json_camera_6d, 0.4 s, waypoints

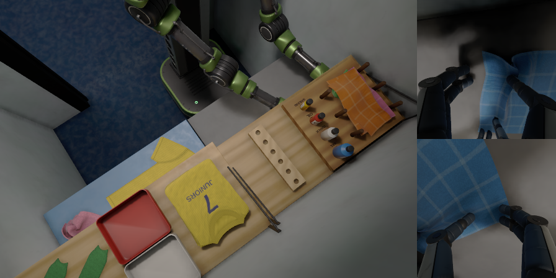R 423 -69 1414, -1 19 98, -100 5 -2, 42, tips 0 -29 146, 12 30 147, -12 30 146. L 554 -149 1431, 0 18 98, 39 91 -17, 61, tips 0 44 143, 12 -37 146, -12 -31 147. Base. Camera 1376, 0 -19 -98
{"right": {"position": [0.423, -0.069, 1.414], "rotation": [0.052, 0.980, -0.190, -0.999, 0.050, -0.017], "gripper": 0.042, "thumb": [0.000, -0.029, 0.146], "index": [0.012, 0.030, 0.147], "middle": [-0.012, 0.030, 0.146]}, "left": {"position": [0.554, -0.149, 1.431], "rotation": [0.921, -0.383, 0.070, 0.389, 0.906, -0.167], "gripper": 0.061, "thumb": [0.000, 0.044, 0.143], "index": [0.012, -0.037, 0.146], "middle": [-0.012, -0.031, 0.147]}, "base": [0.000, 0.000, 0.000]}

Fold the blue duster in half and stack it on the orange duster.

{"right": {"position": [0.423, -0.069, 1.413], "rotation": [0.052, 0.980, -0.190, -0.999, 0.050, -0.017], "gripper": 0.046, "thumb": [0.000, -0.032, 0.146], "index": [0.012, 0.031, 0.147], "middle": [-0.012, 0.031, 0.146]}, "left": {"position": [0.554, -0.149, 1.431], "rotation": [0.921, -0.383, 0.070, 0.389, 0.906, -0.168], "gripper": 0.045, "thumb": [0.000, 0.031, 0.146], "index": [0.012, -0.031, 0.147], "middle": [-0.012, -0.031, 0.147]}, "base": [0.000, 0.000, 0.000]}
